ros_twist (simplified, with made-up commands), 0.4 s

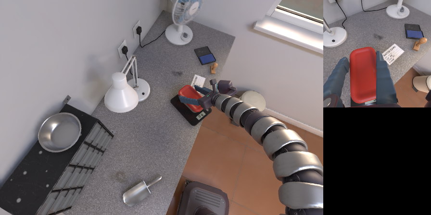R 701 441 1026, 53 53 -66, 77 -63 12, 98. Camera 177 525 1874, 38 7 -92, 30 -95 5

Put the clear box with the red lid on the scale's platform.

twist: {linear: {x: 0.003, y: -0.007, z: -0.014}, angular: {x: 0.01, y: 0.00, z: -0.02}}
gripper: {position: 0.090}
